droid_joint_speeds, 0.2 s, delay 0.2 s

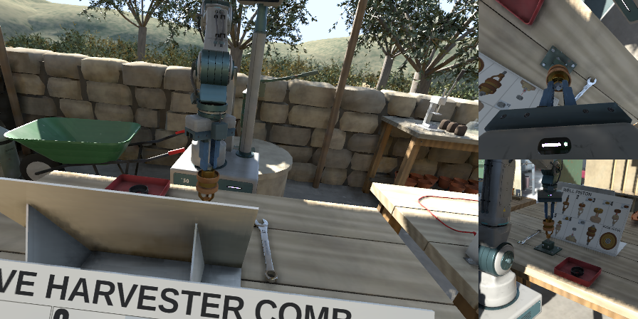R joints -9 8 2 110 -1 62 147, 470 80 185, 1 0 -100, -70 72 -1, 16. Torso joints 454. Base. Camera 1022 183 442, -92 -5 -39, -10 99 10

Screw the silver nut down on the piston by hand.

[0.03, 0.00, 0.03, 0.00, -0.01, 0.00, -0.29, 0.72, 0.000, 0.000, 0.000, 0.00]
